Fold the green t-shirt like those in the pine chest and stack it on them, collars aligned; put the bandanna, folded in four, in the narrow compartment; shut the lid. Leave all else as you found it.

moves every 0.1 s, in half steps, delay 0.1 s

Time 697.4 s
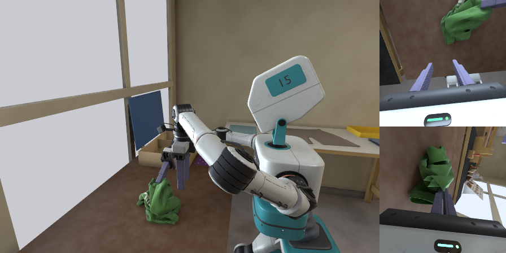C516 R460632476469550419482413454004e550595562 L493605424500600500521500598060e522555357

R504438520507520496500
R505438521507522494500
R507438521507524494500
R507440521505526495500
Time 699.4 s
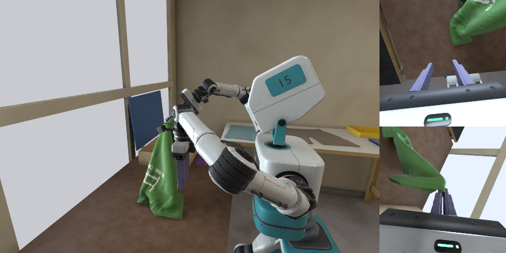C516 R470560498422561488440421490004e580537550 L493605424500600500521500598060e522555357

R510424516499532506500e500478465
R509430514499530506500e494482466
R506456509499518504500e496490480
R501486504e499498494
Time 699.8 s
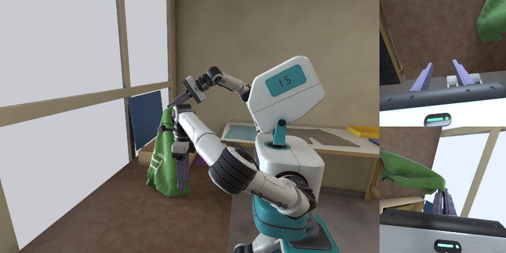C516 R472545501419558504442419502004e580534544 L493605424500600500521500598060e522556357

Re500500502
hold
hold
hold
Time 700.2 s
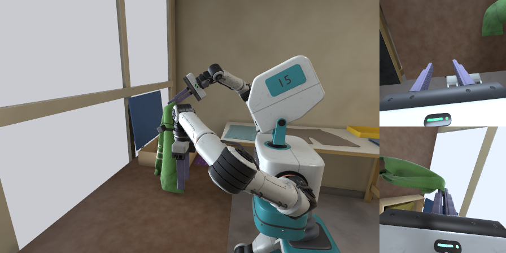C516 R472544502418558506443418504004e580533544 L493605424500600500521500598060e522555357

hold
hold
hold
hold
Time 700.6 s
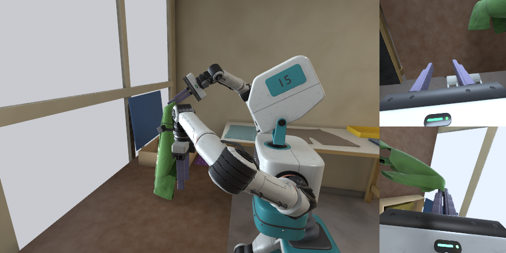C516 R472544502418558506443418504004e580533544 L493605424500600500521500598060e522555357

hold
hold
hold
hold
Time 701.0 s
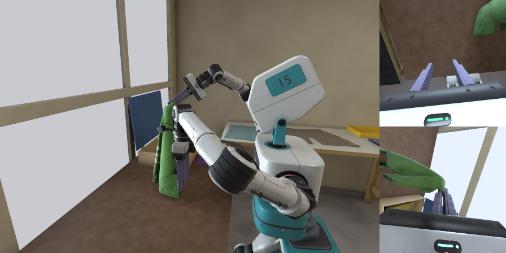C516 R472544502418558506443418504004e580533544 L493605424500600500521500598060e522555357

hold
hold
hold
hold
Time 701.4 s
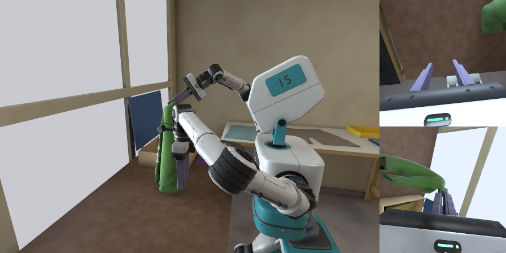C516 R472544502418558506443418504004e580533544 L493605424500600500521500598060e522555357

hold
hold
hold
hold
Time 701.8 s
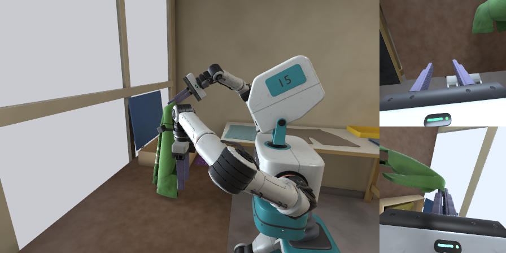C516 R472544502418558506443418504004e580533544 L493605424500600500521500598060e522555357

hold
hold
hold
hold
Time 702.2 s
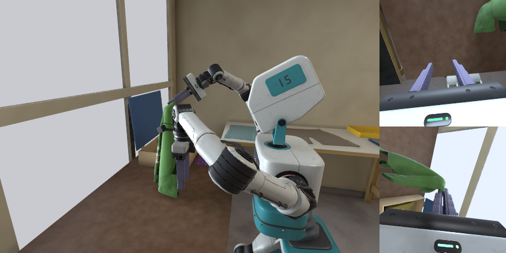C516 R472544502418558506443418504004e580533544 L493605424500600500521500598060e522555357

hold
hold
hold
hold
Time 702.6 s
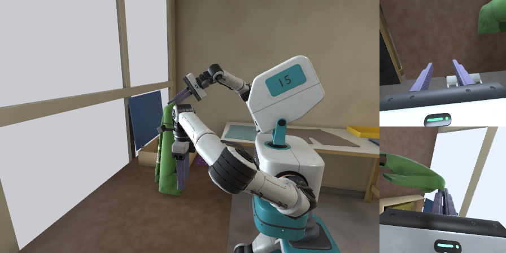C516 R472544502418558506443418504004e580533544 L493605424500600500521500598060e522555357

hold
hold
hold
hold
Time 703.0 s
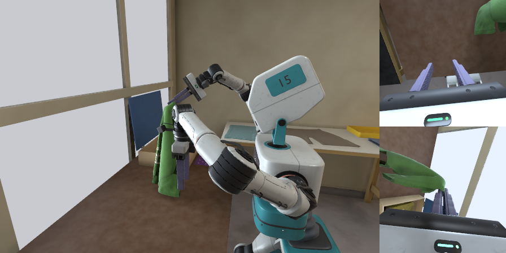C516 R472544502418558506443418504004e580533544 L493605424500600500521500598060e522555357

hold
hold
hold
hold
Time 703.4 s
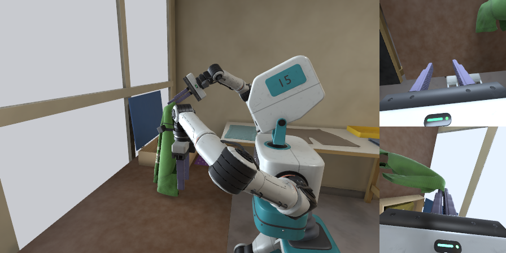C516 R472544502418558506443418504004e580533544 L493605424500600500521500598060e522555357

hold
hold
hold
hold
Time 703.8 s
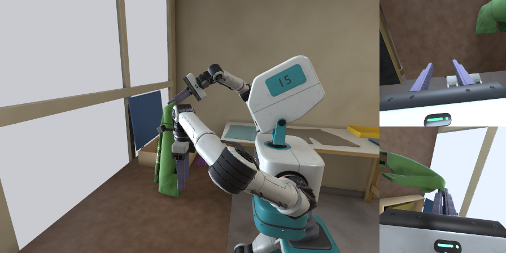C516 R472544502418558506443418504004e580533544 L493605424500600500521500598060e522555357

hold
hold
hold
hold
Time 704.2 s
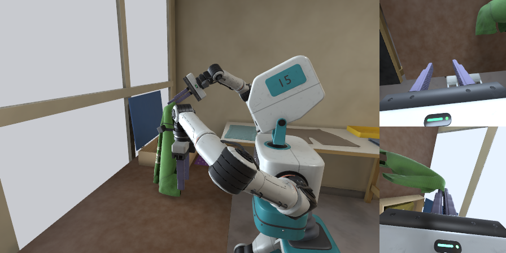C516 R472544502418558506443418504004e580533544 L493605424500600500521500598060e522555357

hold
hold
hold
hold
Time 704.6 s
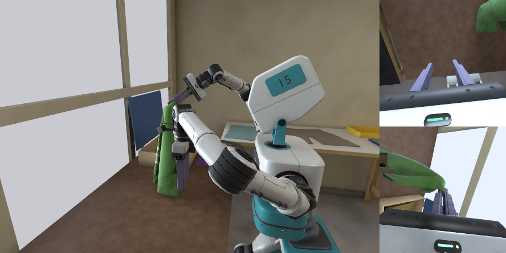C516 R472544502418558506443418504004e580533544 L493605424500600500521500598060e522555357

hold
hold
hold
hold
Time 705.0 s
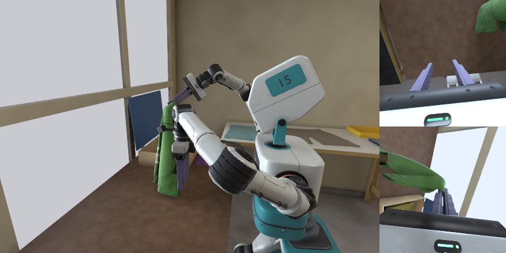C516 R472544502418558506443418504004e580533544 L493605424500600500521500598060e522555357

hold
hold
hold
hold
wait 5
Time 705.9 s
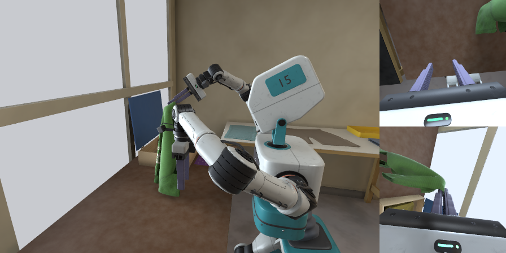C516 R472544502418558506443418504004e580533544 L493605424500600500521500598060e522555357

hold
hold
hold
hold
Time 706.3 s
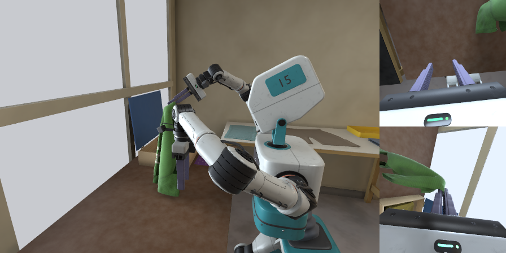C516 R472544502418558506443418504004e580533544 L493605424500600500521500598060e522555357

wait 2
L497494523507506511500
L496488546514510524500
L497484552517512529500
L495486552517512529500
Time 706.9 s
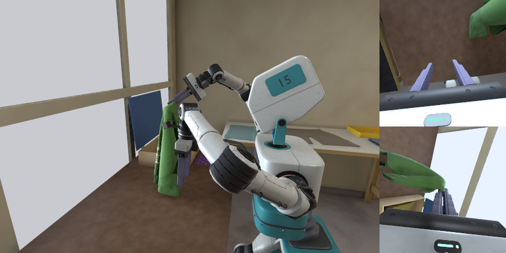C516 R472544502418558506443418504004e580533544 L492603430489599507526496597060e523555357

L497486550516512527500
L499486551518514527500
L499484551518514527500e510494491
L501484549516512527500
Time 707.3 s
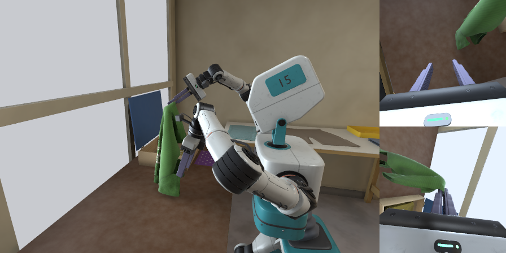C516 R472544502418558506443418504004e580533544 L491599443468592523538490592060e525554355

L503486549516512527500
L505486550518512527500
L505486550518512527500
L505484550516512527500
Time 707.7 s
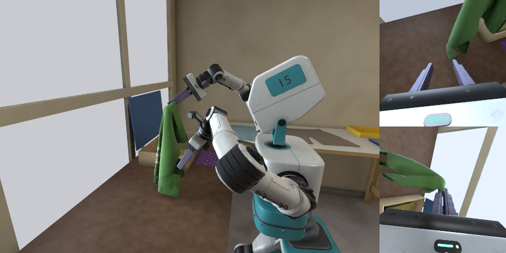C516 R472544502418558506443418504004e580533544 L492597453454581536547488587060e526553354

L507484548514510527500
L508486545516510527500e506490507
L510486545516508527500
L512486544516508525500
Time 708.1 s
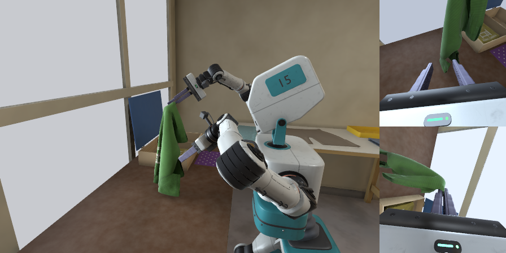C516 R472544502418558506443418504004e580533544 L493593463441565548556490582060e526552355

L514486544516508525500
L516486544514508527500
L520486543514508527500
L520486543516506527500
